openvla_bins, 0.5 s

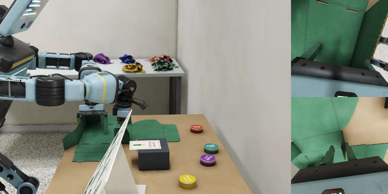R -97 143 1387, -8 91 41, 0 41 -91, 34. L -243 156 1502, 3 100 0, -100 3 -1, 109. Base. Camera 582, -1 -96 -28

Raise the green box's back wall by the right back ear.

132 135 118 103 123 137 79 128 128 128 128 128 128 255 128 128 128
